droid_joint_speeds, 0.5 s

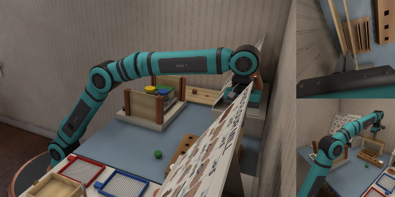R joints 20 31 50 0 95 -88, 907 -308 169, 7 -2 -100, -93 37 -7, 4. Base. Camera 674 -1053 616, -10 89 -44, 99 11 -2

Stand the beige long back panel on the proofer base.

[0.00, 0.01, -0.05, 0.00, 0.03, 0.00, 1.00, 0.000, 0.000, 0.000]
